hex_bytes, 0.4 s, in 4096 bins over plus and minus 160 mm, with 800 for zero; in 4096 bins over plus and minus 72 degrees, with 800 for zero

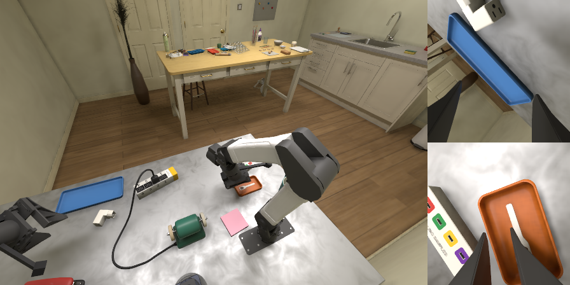R 148 602 441, 31 91 27, 24 20 -95, 25. L -489 547 216, 3 69 72, -68 54 -50, 75. Camera 652, 0 67 74, 100 0 0

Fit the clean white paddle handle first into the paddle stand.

78258172A7C46B2B0B9D4800800800800800800000
